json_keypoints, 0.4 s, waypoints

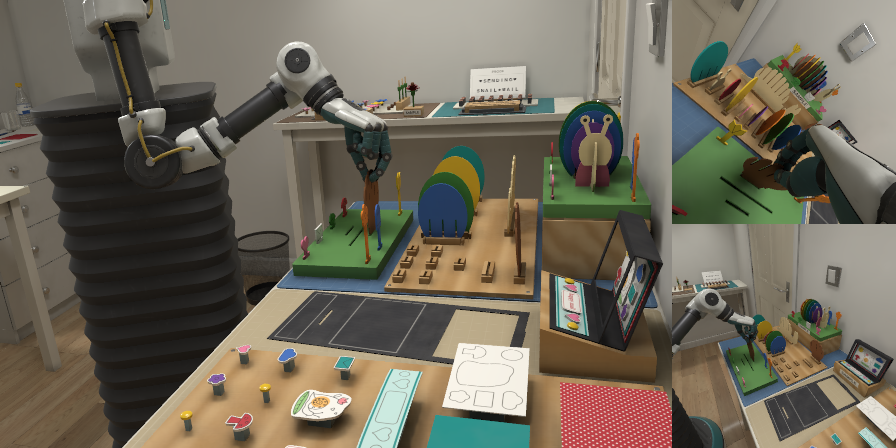R 411 -347 117, -1 -17 -99, 91 -42 6, 0, tips 15 42 124, 23 54 125, 7 54 125, -10 42 56, -22 42 51. Base. Camera 231 -1397 383, 10 94 -31, 99 -14 -9
{"arm": {"points": [413.0, -327.0, 235.3, 402.4, -343.1, 116.4, 420.6, -351.4, 117.6], "thumb": [15.1, 42.1, 124.2], "index": [23.3, 54.1, 125.0], "middle": [6.9, 54.1, 125.1], "ring": [-9.8, 42.5, 56.0], "little": [-21.9, 41.8, 51.2]}, "base": [0.0, 0.0, 0.000]}

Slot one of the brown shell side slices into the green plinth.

{"arm": {"points": [408.7, -337.1, 229.2, 400.5, -347.9, 109.6, 418.6, -356.4, 110.8], "thumb": [17.5, 63.1, 115.1], "index": [21.6, 43.8, 120.8], "middle": [5.5, 43.3, 119.6], "ring": [-9.9, 42.7, 55.7], "little": [-21.2, 40.9, 52.0]}, "base": [-0.1, -0.1, 0.000]}
